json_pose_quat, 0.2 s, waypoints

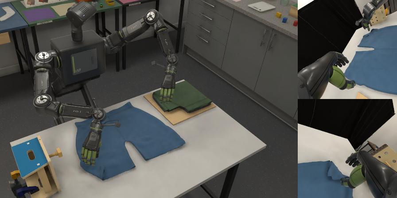R 654 -220 83, 17 -16 -97, 68 -69 23, 52, tips 15 13 124, 21 80 125, 4 80 125, -13 81 122, -28 83 109. L 540 272 195, 17 -17 -97, -69 69 -24, 62, tips 15 -8 125, 21 -85 125, 4 -85 125, -13 -86 121, -28 -88 109. Base. Camera 1663 -645 1315, -64 46 -62, 56 83 5
{"right": {"position": [0.654, -0.220, 0.083], "rotation": [0.107, 0.918, 0.378, 0.047], "gripper": 0.052, "thumb": [0.015, 0.013, 0.124], "index": [0.021, 0.080, 0.125], "middle": [0.004, 0.080, 0.125], "ring": [-0.013, 0.081, 0.122], "little": [-0.028, 0.083, 0.109]}, "left": {"position": [0.540, 0.272, 0.195], "rotation": [0.047, -0.379, 0.917, -0.112], "gripper": 0.062, "thumb": [0.015, -0.008, 0.125], "index": [0.021, -0.085, 0.125], "middle": [0.004, -0.085, 0.125], "ring": [-0.013, -0.086, 0.121], "little": [-0.028, -0.088, 0.109]}, "base": [0.000, 0.000, 0.000]}

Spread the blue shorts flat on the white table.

{"right": {"position": [0.656, -0.216, 0.085], "rotation": [0.108, 0.918, 0.378, 0.047], "ring": [-0.012, 0.081, 0.122]}, "left": {"position": [0.540, 0.273, 0.195], "rotation": [0.046, -0.379, 0.917, -0.112], "thumb": [0.015, -0.009, 0.125], "ring": [-0.012, -0.086, 0.121], "little": [-0.028, -0.087, 0.109]}}
